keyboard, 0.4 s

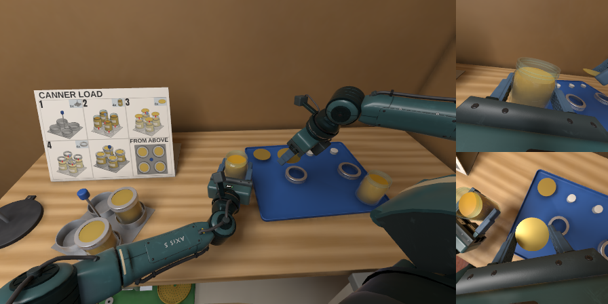R 176 391 448, -28 90 32, 74 -1 67, 64. L 27 434 451, 22 0 97, 97 1 -22, 67. Base. Head -27 40. Camera 546, 0 65 76, 100 0 0

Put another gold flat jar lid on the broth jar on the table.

R> a84 r24 s25 q12 x6 L> x10
